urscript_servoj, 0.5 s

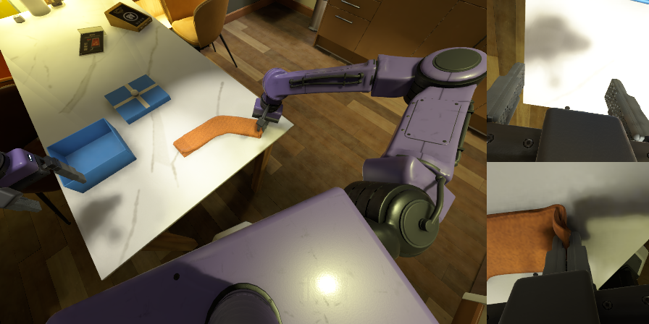R joints 116 60 49 112 -63 -73 101, 479 -258 766, 7 11 -99, -57 -81 -13, 6. L joints 148 80 44 123 -37 -117 98, 399 338 913, 0 0 -100, 33 -94 0, 94. Torso joints 619. Base. Head -23 63. Camera 108 -24 1314, 42 -18 -89, -39 -92 0
servoj([2.0302, 1.0497, 0.8556, 1.9556, -1.0970, -1.2662, 1.7587]) # right
rq_move(239) # right
servoj([2.5874, 1.4010, 0.7723, 2.1447, -0.6432, -2.0502, 1.7175]) # left
rq_move(0) # left
set_torso([0.619])
set_base([0.000, 0.000, 0.0000])
set_head([-0.4005, 1.1000])

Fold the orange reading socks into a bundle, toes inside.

servoj([2.0768, 0.7592, 0.9103, 1.7682, -0.8307, -1.4914, 1.8334]) # right
rq_move(255) # right
servoj([2.5872, 1.3988, 0.7726, 2.1425, -0.6414, -2.0500, 1.7167]) # left
set_base([0.000, 0.000, -0.0003])
